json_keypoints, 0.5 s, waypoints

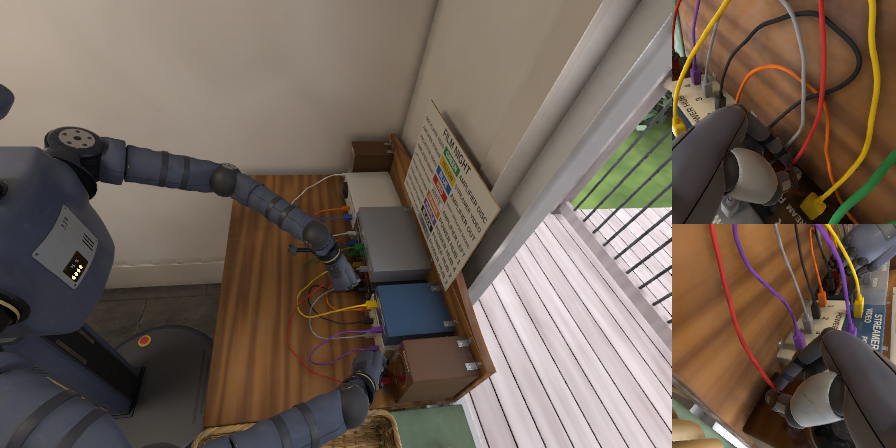R 738 -209 45, 63 -8 -77, -3 99 -13, 0, tips 20 38 124, 17 55 124, 7 45 65, -10 43 57, -22 41 52. L 717 87 39, 64 38 -67, -4 88 47, 0, tips 18 -38 124, 17 -55 125, 6 -45 63, -10 -43 56, -22 -42 51. Base. Camera 532 -439 870, 14 66 -74, 99 -12 9
{"right": {"points": [662.5, -199.1, 137.5, 738.8, -218.9, 46.4, 738.1, -199.1, 43.8], "thumb": [19.8, 38.2, 123.9], "index": [17.3, 55.3, 124.5], "middle": [6.6, 44.6, 64.6], "ring": [-10.1, 42.5, 57.3], "little": [-21.7, 41.3, 52.3]}, "left": {"points": [640.6, 40.8, 118.7, 717.0, 95.4, 43.4, 717.8, 77.8, 34.0], "thumb": [18.0, -37.8, 123.8], "index": [16.9, -54.6, 124.8], "middle": [6.4, -45.2, 63.4], "ring": [-9.7, -42.5, 56.4], "little": [-21.6, -41.7, 51.3]}, "base": [0.0, 0.0, 0.000]}

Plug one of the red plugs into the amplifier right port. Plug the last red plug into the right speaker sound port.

{"right": {"points": [682.8, -202.2, 136.2, 760.2, -223.4, 46.5, 759.9, -203.6, 43.8], "thumb": [16.1, 45.8, 121.6], "index": [17.2, 48.7, 122.5], "middle": [6.6, 44.2, 65.5], "ring": [-10.2, 42.6, 57.2], "little": [-21.1, 41.0, 51.7]}, "left": {"points": [648.6, 43.2, 116.1, 725.0, 98.0, 40.9, 725.9, 80.4, 31.5], "thumb": [15.9, -42.9, 122.2], "index": [16.9, -51.5, 124.0], "middle": [6.5, -44.2, 65.3], "ring": [-10.4, -42.0, 58.0], "little": [-21.2, -41.2, 52.6]}, "base": [0.4, 0.0, 0.001]}
